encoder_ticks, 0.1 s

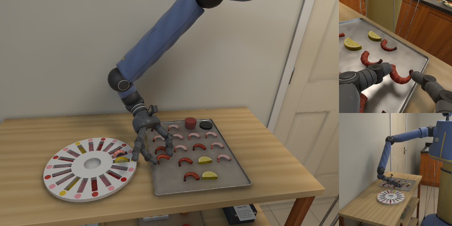R joints 83 21 -135 68 -68 69 50, 623 -179 50, -79 40 -47, 36 92 17, 80, tips 0 -19 175, 15 125 156, -15 42 179. Torso joints 937. Base. Camera 343 381 567, 37 -79 -49, -89 -45 3
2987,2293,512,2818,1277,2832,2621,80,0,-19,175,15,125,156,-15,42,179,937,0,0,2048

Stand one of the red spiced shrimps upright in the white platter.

3038,2205,444,2812,1213,2802,2486,65,0,-15,174,15,125,156,-15,35,178,934,0,0,2048
